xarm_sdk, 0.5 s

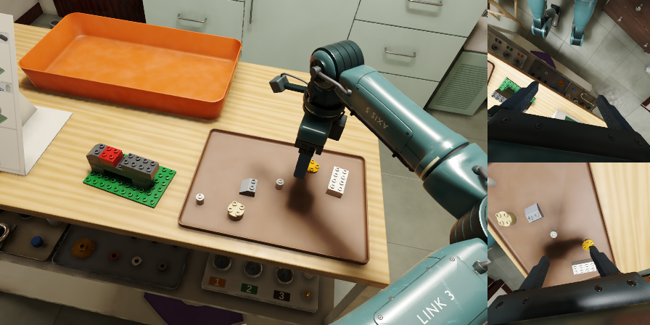R 448 -436 89, 0 0 -100, 85 -53 0, 76. L 332 119 217, 0 0 -100, 0 100 0, 110. Base. Camera 57 -202 589, 61 -17 -78, -19 -98 7
right.set_servo_cartesian([448.1, -435.9, 89.2, 179.9, -0.3, 58.1])
right.set_gripper_position(591)
left.set_servo_cartesian([331.8, 119.1, 217.1, -179.9, 0.0, -179.9])
left.set_gripper_position(850)
base.move(0.0, 0.0, 0.0)

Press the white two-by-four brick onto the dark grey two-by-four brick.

right.set_servo_cartesian([431.3, -514.6, 66.1, 180.3, -0.2, 57.5])
base.move(-0.1, 0.0, 0.0)
